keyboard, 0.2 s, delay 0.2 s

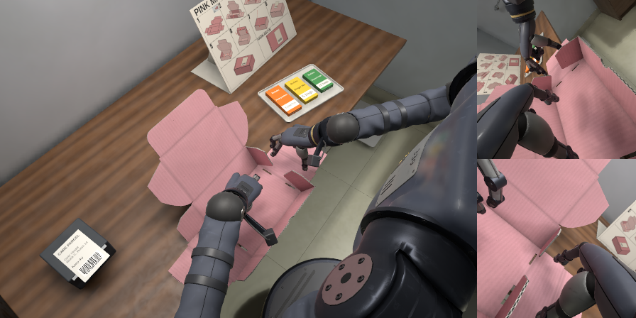R 132 814 554, -2 100 1, -83 -2 55, 86, tips 15 -4 125, 23 95 127, 6 99 125, -10 40 66, -21 39 60. L -2 781 394, -19 97 16, -56 3 -83, 90, tips 17 6 125, 24 -97 127, 6 -102 125, -10 -41 66, -21 -39 59. Base. Camera 1648, -1 83 56, 100 2 0

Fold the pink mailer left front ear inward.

R> a1 r12 i2 q8 j1 x11 thumb 0 -6 -2 index 0 0 -1 middle 1 3 -1 ring 0 0 -1 little -1 -1 0 L> d1 r4 s14 i2 q7 l2 z4 index 0 -1 -1
